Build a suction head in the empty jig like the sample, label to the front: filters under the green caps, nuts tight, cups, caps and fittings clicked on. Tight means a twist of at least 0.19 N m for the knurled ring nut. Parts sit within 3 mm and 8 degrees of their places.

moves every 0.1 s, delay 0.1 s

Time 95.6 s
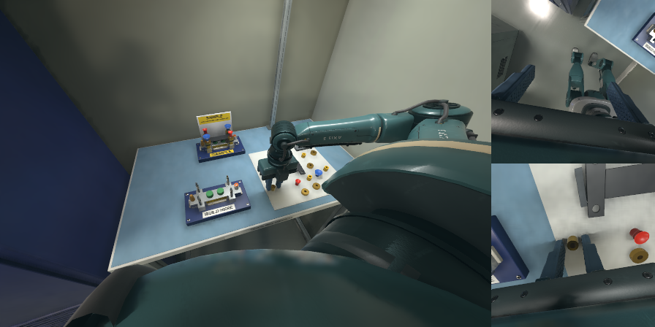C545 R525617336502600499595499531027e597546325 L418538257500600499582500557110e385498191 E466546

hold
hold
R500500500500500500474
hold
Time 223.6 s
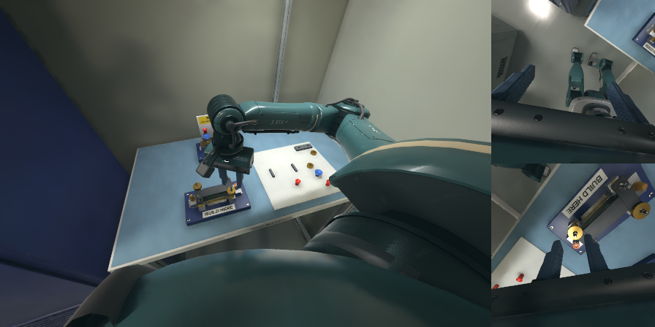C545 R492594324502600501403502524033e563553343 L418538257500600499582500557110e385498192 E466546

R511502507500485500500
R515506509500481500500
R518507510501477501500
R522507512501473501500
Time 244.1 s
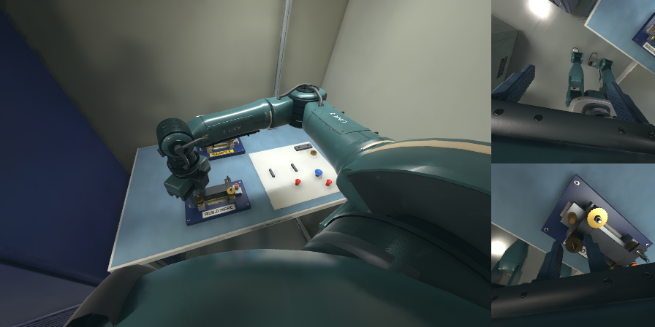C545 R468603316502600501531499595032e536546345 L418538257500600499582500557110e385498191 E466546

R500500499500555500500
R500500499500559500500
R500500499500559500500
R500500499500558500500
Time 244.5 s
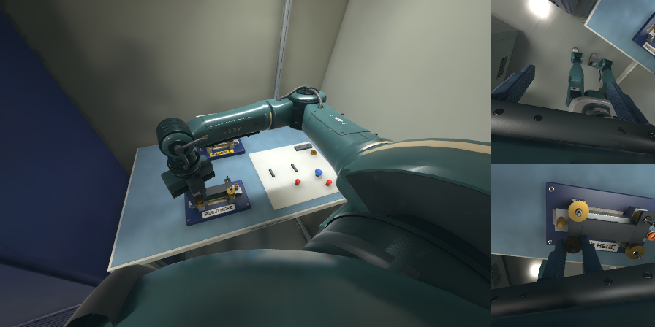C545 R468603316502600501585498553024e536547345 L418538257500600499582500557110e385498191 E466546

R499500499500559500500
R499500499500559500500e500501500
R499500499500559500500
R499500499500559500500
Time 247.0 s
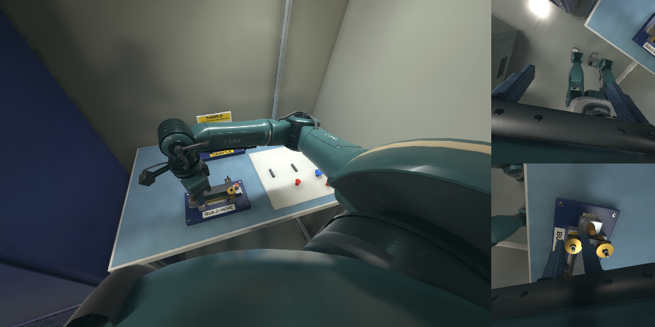C545 R468603316502600500434501575024e536562342 L418538257500600499582500557110e385498192 E466546

R500499500500451500509
R500499500500442500500
R500500500500442500500
R499499500500441500500
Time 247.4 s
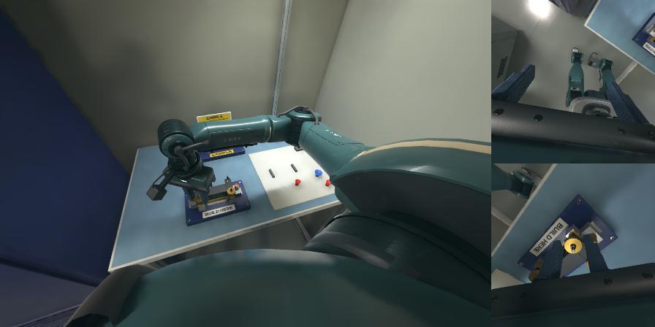C545 R468603316502600501401502515033e536558343 L418538257500600499582500557110e385498191 E466546

R500500500500441500500
R500500500500441500500
R500500500500441500500
R500500500500441500500
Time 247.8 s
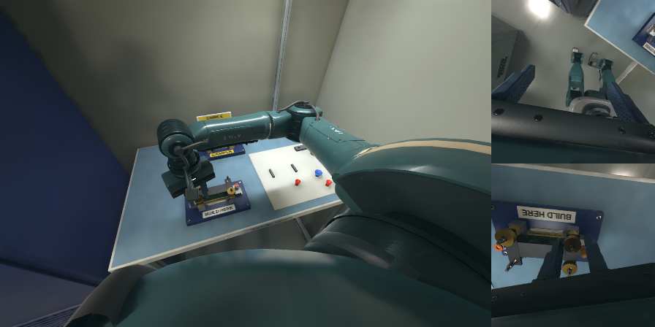C545 R468603316502600501427502432033e536555344 L418538257500600499582500557110e385498191 E466546

R500500500500442500500
R500500500500442500500
R500499500499441500500
R500499500499441500500
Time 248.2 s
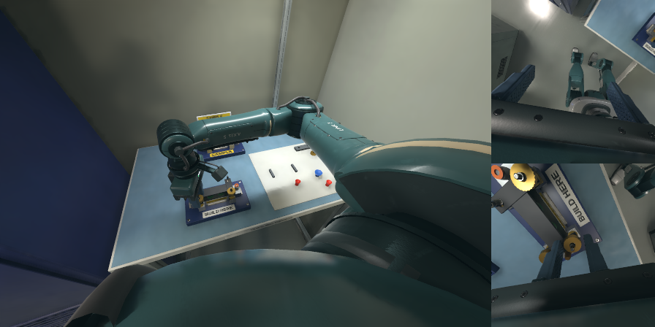C545 R468603316502600501507501400033e536553344 L418538257500600499582500557110e385498191 E466546

R500500500500442500500
R500500500500442500500
R499500500500441500500
R500500500500441500500
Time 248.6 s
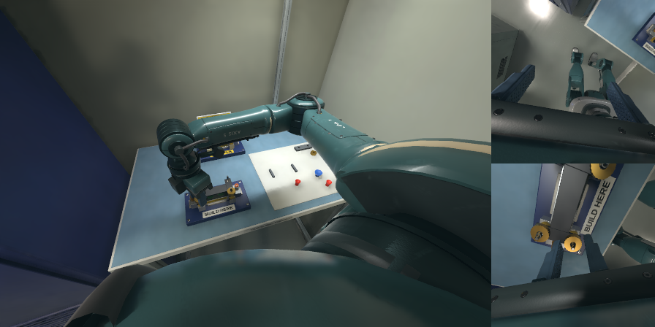C545 R468603316502600501582499443033e536551345 L418538257500600499582500557110e385498191 E466546

R500500500500441500500
R500500500500441500500
R500500500500442500500
R500500500500442500500
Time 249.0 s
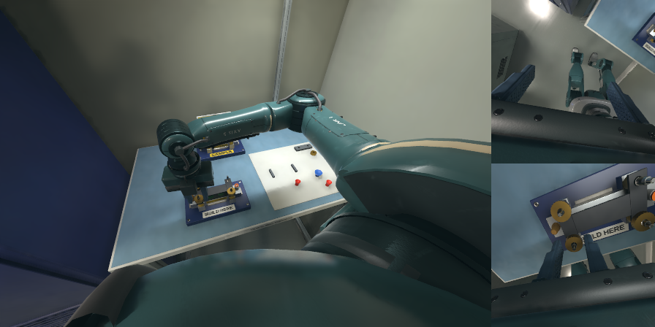C545 R468603316502600501596498529033e536549345 L418538257500600499582500557110e385498191 E466546

R500500500500441500500e500493501
R500500500500441500500
R500500500500450499467
R500500500500491499500
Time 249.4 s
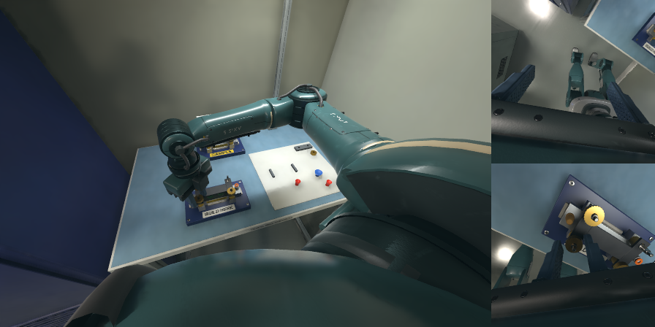C545 R468603316502600501539499592033e536546345 L418538257500600499582500557110e385498191 E466546

R500500500500535500500
R500500500500555500500
R500500499500558500500
R500500499500559501500
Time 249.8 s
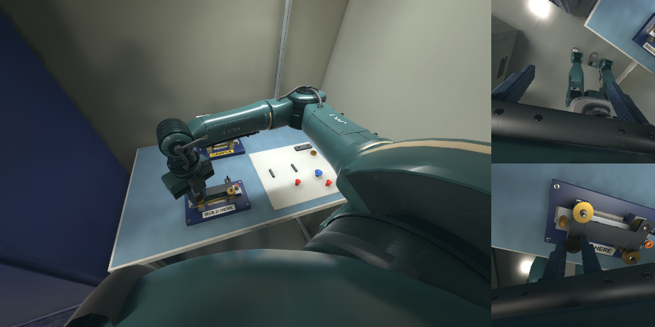C545 R468603316503600501578497563023e536547345 L418538257500600499582500557110e385498191 E466546

R499500499500559501500
R499500499500559500500
R499500499500558500500e500502500
R499500499500559501500
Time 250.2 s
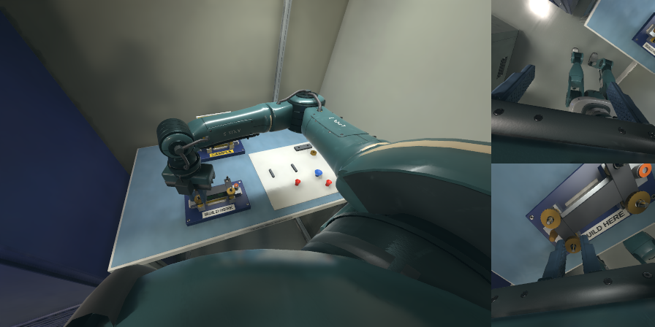C545 R468603316502600501598498478022e536549345 L418538257500600499582500557110e385498191 E466546

R499500499500559501500
R498501499500559501500
R498501499500558501500
R498501499500558501500
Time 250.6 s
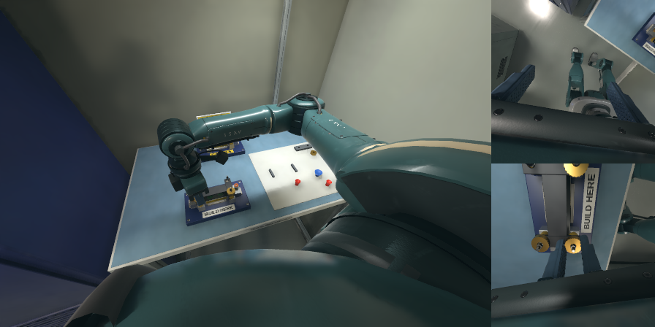C545 R468603316503600501544500410022e536551345 L418538257500600499582500557110e385498191 E466546

R498501500500558501500
R498501500501559500500
R498501500501559500500
R498501501501559501500
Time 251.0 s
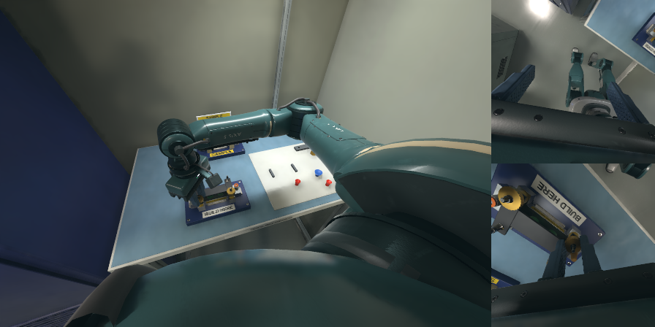C545 R468603316503600501457502410022e536554344 L418538257500600499582500557110e385498192 E466546

R498501501501558501500e500504499
R498501501501558500500
R499501501501559500500
R499501501501558500500
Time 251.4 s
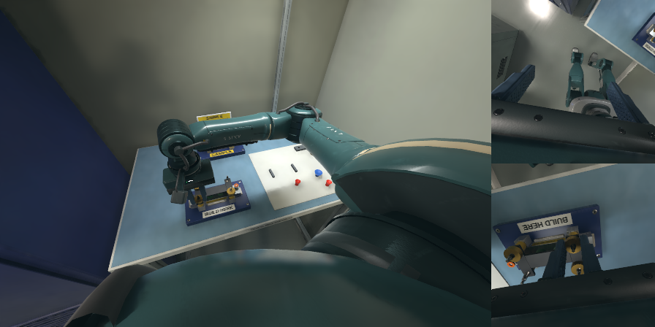C545 R468603316502600500403502477022e536556344 L418538257500600499582500557110e385498192 E466546

R500501501501559500500
R500501501501559500500
R500501501500555500500
R500501501500534500500
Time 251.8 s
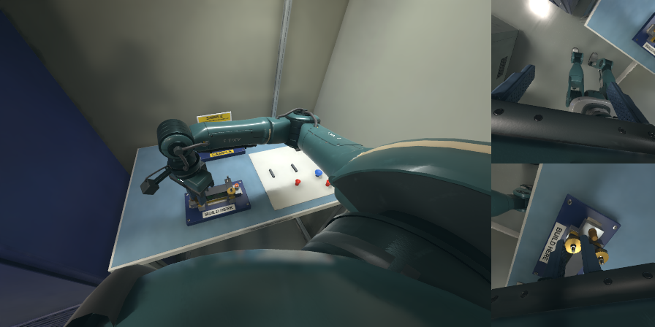C545 R468603316502600501421501561022e536560342 L418538257500600499582500557110e385498192 E466546

hold
hold
hold
R501500501500475500511
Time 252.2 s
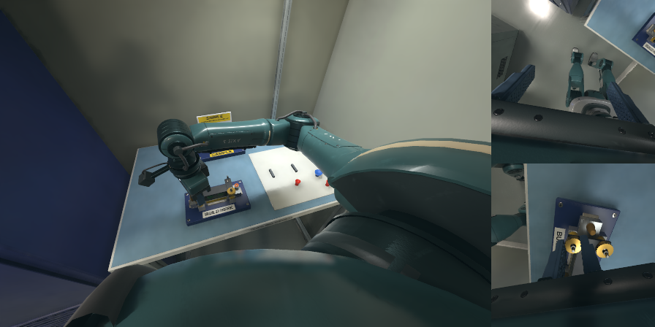C545 R468603316502600501434501575022e536561342 L418538257500600499582500557110e385498192 E466546

R501500501500450500500
R500500500500441500500
R500499499500442500500
R499499500500442500500
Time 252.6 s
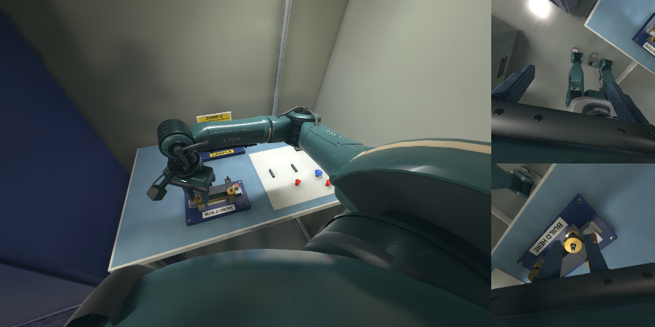C545 R468603316502600501401502515033e536559343 L418538257500600499582500557110e385498191 E466546

R499500500500441500500
R500500500499441500500
R500499500499441500500
R500500500500441500500
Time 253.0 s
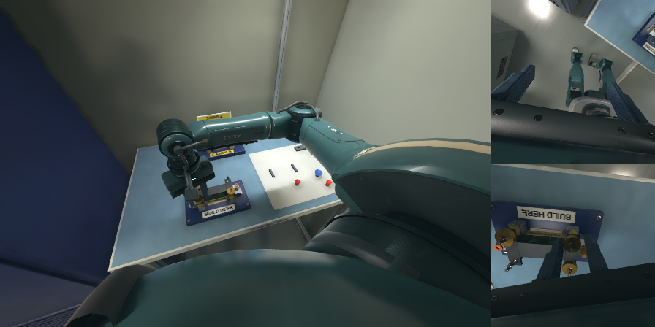C545 R468603316502600501426502432033e536556344 L418538257500600499582500557110e385498191 E466546

R500500500500441500500e502490503
R500500500500441500500
R500500500500441500500
R500500499499442500500
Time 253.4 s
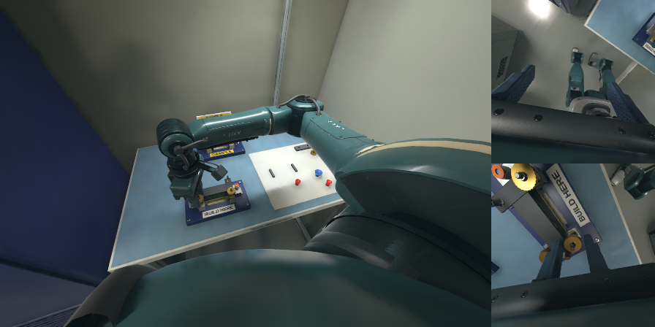C545 R468603316502600501508501400033e536552344 L418538257500600499582500557110e385498191 E466546

R500500500499441500500
R500500500500441500500
R500500500500441500500
R500499500500442500500
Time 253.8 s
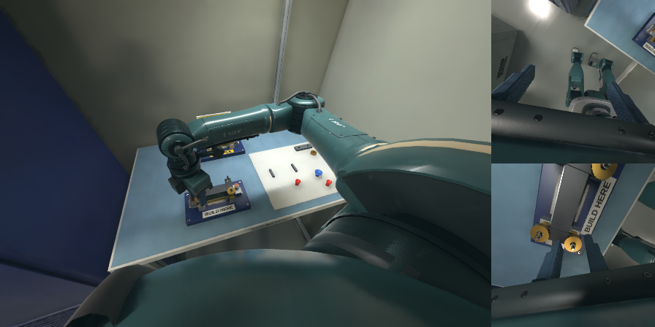C545 R468603316502600501583499444033e536550345 L418538257500600499582500557110e385498191 E466546

R500500500500441500500
R500500500500441500500
R500500500500442500500
R500500500500442500500
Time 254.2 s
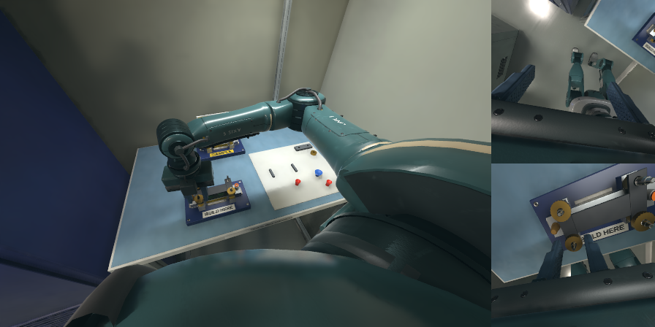C545 R468603316502600501596498529033e536548345 L418538257500600499582500557110e385498191 E466546

R500500500500441500500
R500500500500441500500
R500500500500449499467
R500500500500491499500
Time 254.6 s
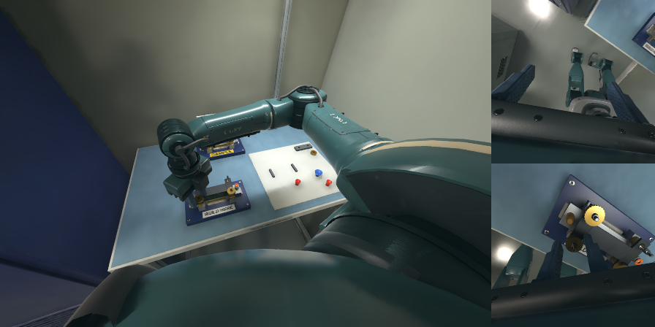C545 R468603316502600501538498592033e536546345 L418538257500600499582500557110e385498191 E466546

R500500500500535500500e500500500
R500500499500556500500
R500500499500559500500
R500500499500559501500
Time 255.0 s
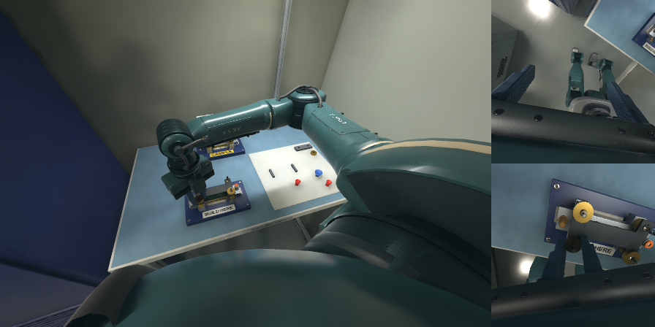C545 R468603316503600501578497562024e536546345 L418538257500600499582500557110e385498191 E466546

R499500499500558501500
R499500499500558500500
R499500499500558501500
R499500499500559501500
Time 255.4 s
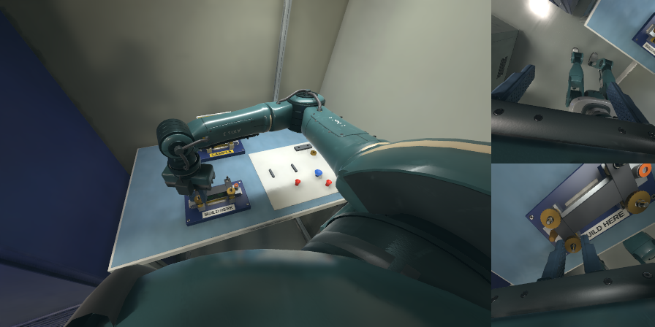C545 R468603316503600501598498479024e536549345 L418538257500600499582500557110e385498191 E466546

R499500499500559501500e501502500
R498500499500559501500
R498500499500559501500
R498500499500559501500
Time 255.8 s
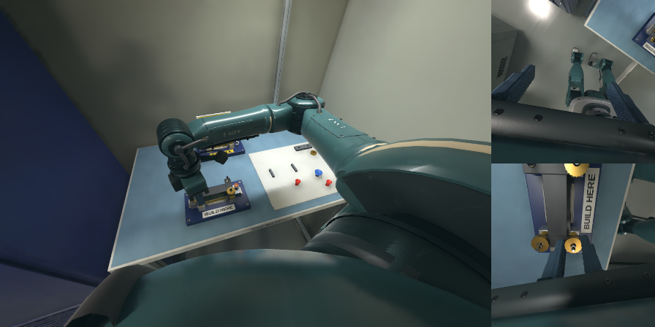C545 R468603316503600501544499410024e536550345 L418538257500600499582500557110e385498191 E466546

R498500500501559501500
R498500500501558501500
R498500500501557501500
R498500501501550501500
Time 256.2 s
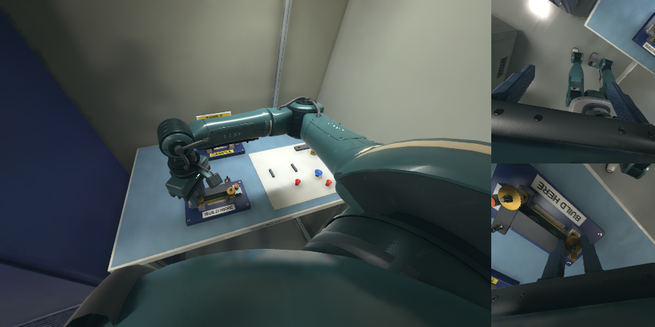C545 R468603316503600500459501409024e537553344 L418538257500600499582500557110e385498191 E466546

R498500501501544500500
R499500501500541500500
R499500501500540500500
R499500501501539500500
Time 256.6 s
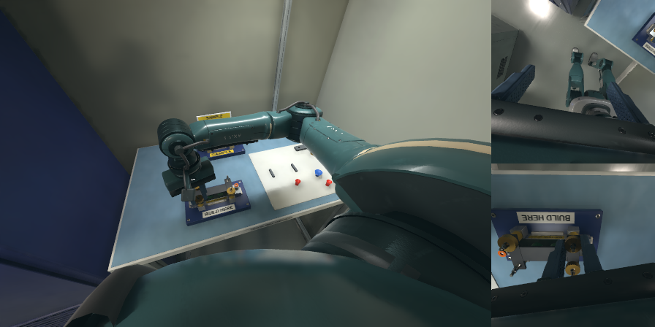C545 R468603316502600500411502455024e537556344 L418538257500600499582500557110e385498192 E466546

R499500501501539500500
R499500501501540500500
R500501501500536500500
R500501501500522500500
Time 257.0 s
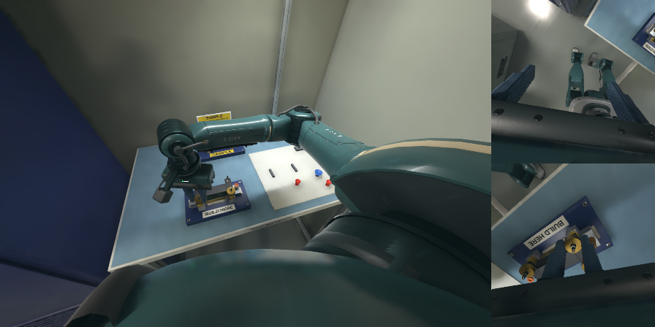C545 R468603316502600501401502512024e536558343 L418538257500600499582500557110e385498192 E466546

hold
R500501500500502500500
hold
hold
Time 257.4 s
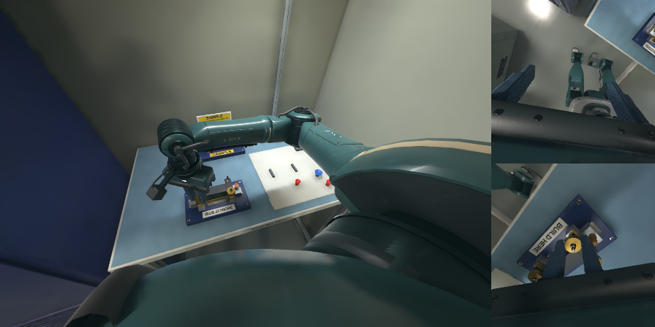C545 R468603316502600501403502525024e536559343 L418538257500600499582500557110e385498192 E466546

R500500500500481500510
R500500500500461500509
R500499500500454500500
R500499500500455500500
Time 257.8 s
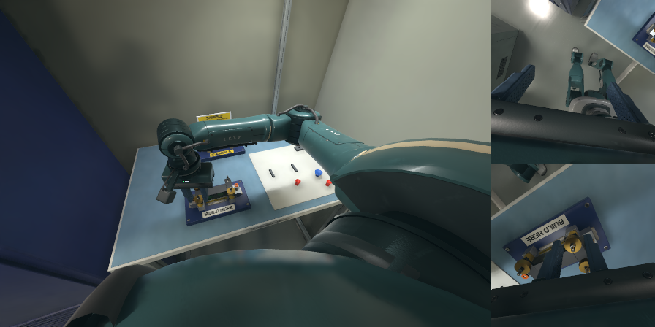C545 R468603316502600501401502488033e536558343 L418538257500600499582500557110e385498191 E466546

R500500500500454500500e500491502
R500500500500455500500
R500500500500454500500
R500500500500460500467
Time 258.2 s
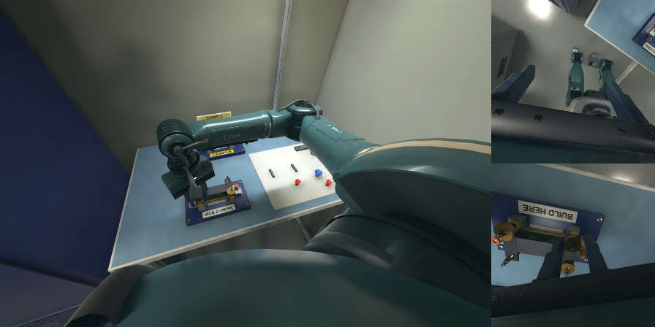C545 R468603316502600501432502427033e536555344 L418538257500600499582500557110e385498191 E466546

R500500500500490500500
R500500500500522500500
R500500499500537500500
R500500499500540500500
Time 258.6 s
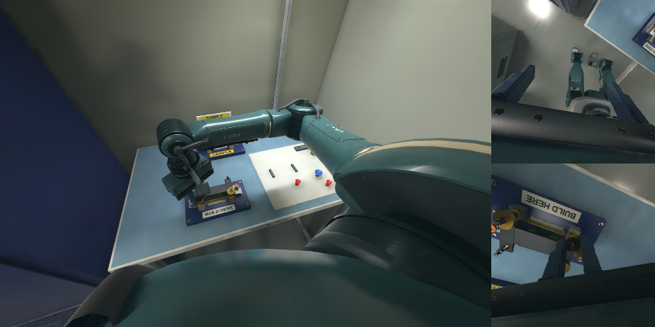C545 R468603316502600501433503426023e536554344 L418538257500600499582500557110e385498191 E466546

R500500499500540501500
R500500500500495500500
hold
hold
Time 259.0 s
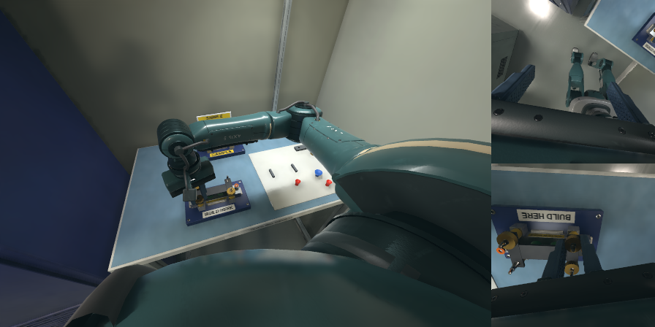C545 R468603316503600501420503440023e536556344 L418538257500600499582500557110e385498191 E466546

hold
hold
R500500500500507500500
R500500500500515500500
R500500500500519500500
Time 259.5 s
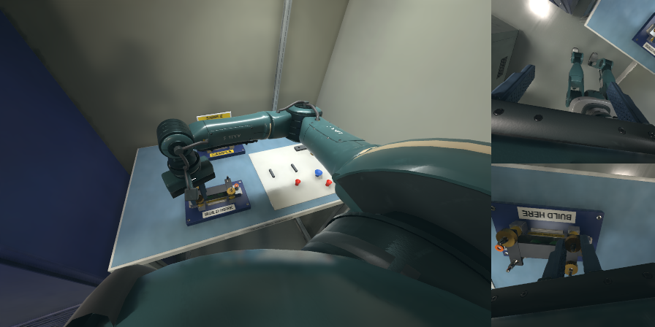C545 R468603316503600501417503444023e536555344 L418538257500600499582500557110e385498191 E466546

R500500500500518500500
R500500500500511500500
hold
hold
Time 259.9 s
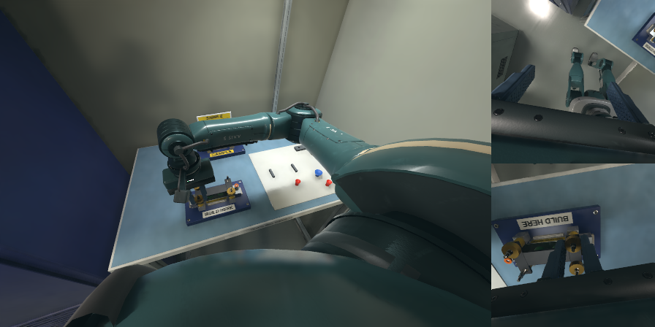C545 R468603316502600501408503461024e536556343 L418538257500600499582500557110e385498191 E466546

R500500501500501500510
R500500501500501500509
hold
hold
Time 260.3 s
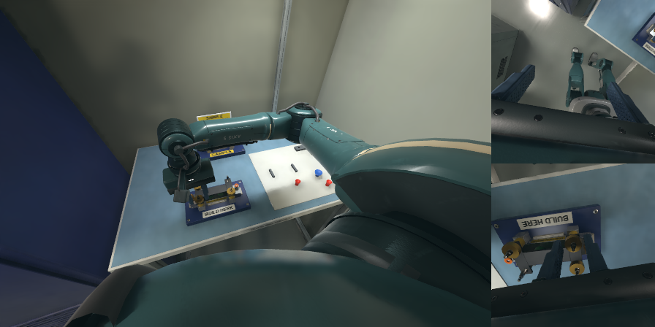C545 R468603316502600501408503462033e536556343 L418538257500600499582500557110e385498191 E466546

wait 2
R500494499
R501486500500500500503
R505478503500499500500
R510474506500498500500e509479505
